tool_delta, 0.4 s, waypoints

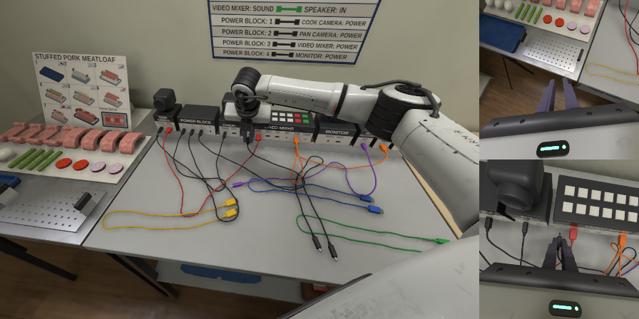R 31 429 537, 6 92 38, 99 0 -14, 11. L -475 341 141, -18 87 47, 93 0 36, 20. Base. Head -22 45. Camera 507, 0 71 71, 100 0 0

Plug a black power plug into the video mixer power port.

R503499503500500500489 L500500500 B500500500 E501500
